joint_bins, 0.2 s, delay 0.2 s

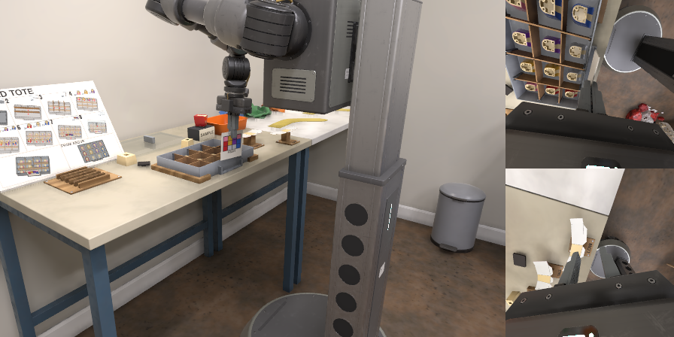R joints 114 73 -121 133 -79 -1 30, 350 -436 151, 0 0 -100, -88 -47 0, 36. L joints 103 -6 -112 122 -68 2 -55, 344 28 123, 0 9 -100, -100 1 0, 1. Torso joints 754. Base. Camera -394 970 425, 54 -77 -33, -82 -57 1

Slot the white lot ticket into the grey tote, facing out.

128 128 128 128 128 128 127 84 126 127 127 126 128 126 128 1 128 128 128 128
